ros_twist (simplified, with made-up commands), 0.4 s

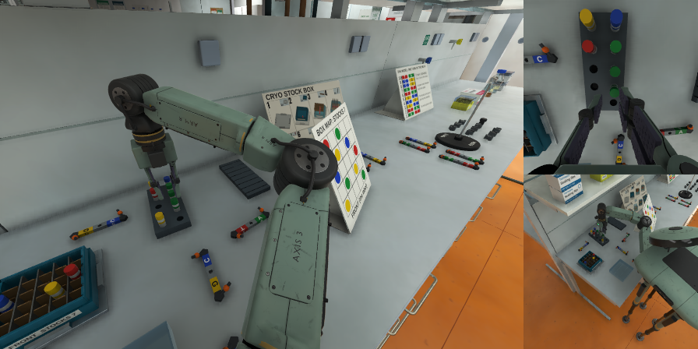R 729 47 100, 0 0 -100, 16 -99 0, 27. Base. Camera 238 -32 452, 76 -29 -57, -36 -93 0

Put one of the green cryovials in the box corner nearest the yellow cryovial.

twist: {linear: {x: 0.009, y: -0.012, z: -0.016}, angular: {x: 0.00, y: 0.00, z: -0.01}}
gripper: {position: 0.027}
cmd_vel: {linear: {x: 0.000, y: 0.000}, angular: {z: 0.000}}
